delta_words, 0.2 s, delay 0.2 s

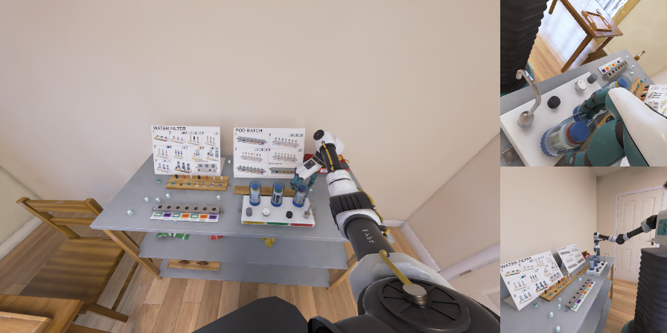R 241 570 528, 0 100 0, -94 0 -34, 60, tips 15 9 125, 24 84 126, 6 85 126, -10 40 66, -21 39 59. Base. Head -22 40. Camera 723, 0 64 76, 100 0 0

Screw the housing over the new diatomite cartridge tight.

R away 1 cw 6 close 10t499501500i500492500m500491499r500500500l501500499 B500500500 E500500
